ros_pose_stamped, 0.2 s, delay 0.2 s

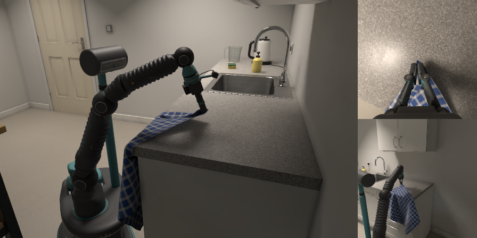R 318 502 968, 7 36 -93, 95 -29 -4, 2. Camera 1159 -19 1333, -83 40 -39, 44 90 -1
pose: {position: {x: 0.3181, y: 0.5022, z: 0.9676}, orientation: {x: -0.793, y: -0.580, z: -0.137, w: 0.129}}
gripper: {position: 0.0023}

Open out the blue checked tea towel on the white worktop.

pose: {position: {x: 0.2980, y: 0.6020, z: 0.9645}, orientation: {x: -0.748, y: -0.600, z: -0.215, w: 0.188}}
gripper: {position: 0.0000}
